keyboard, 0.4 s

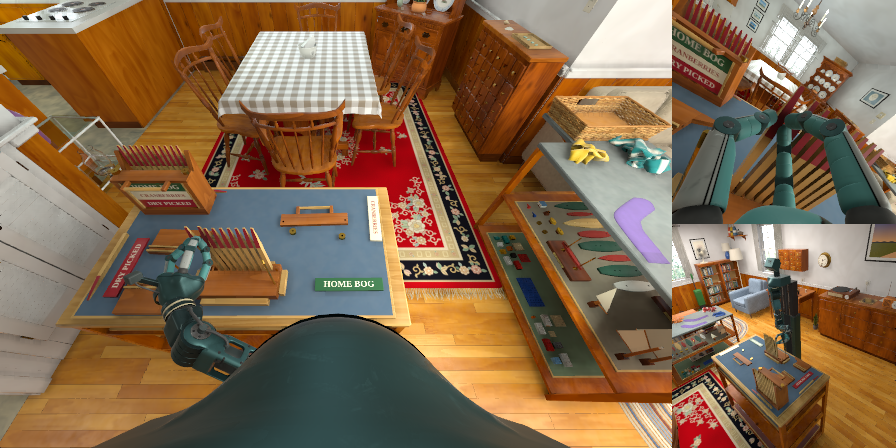R -355 511 314, -3 -3 100, 100 -9 2, 9, tips 0 -18 153, 9 5 150, -8 5 152. Base. Camera 1583, 0 81 59, 100 0 0

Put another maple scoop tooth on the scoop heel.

> a1 r3 s11 z7 thumb 0 -6 1 index 3 3 1 middle -5 3 0
